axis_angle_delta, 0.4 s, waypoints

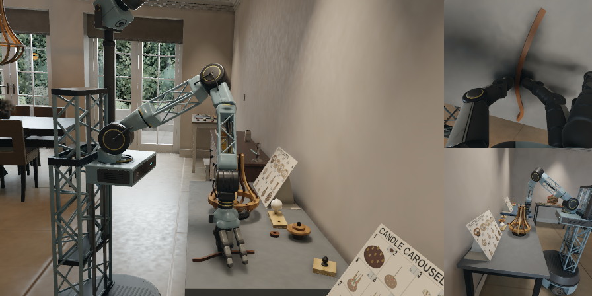R 574 -226 23, 0 0 -100, 49 -87 0, 15, tips 0 -20 175, 30 125 157, 0 18 178, -30 125 157. Base. Camera 655 -1475 674, -8 98 -20, 99 10 5

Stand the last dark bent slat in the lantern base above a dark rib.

position: 0.0 0.0 -0.2; gripper: 0.0; thumb: 0.0 0.6 0.0; index: 0.0 0.0 0.0; middle: 0.0 -0.8 0.0; ring: 0.0 0.0 0.0
base: 0.0 0.0 0.0
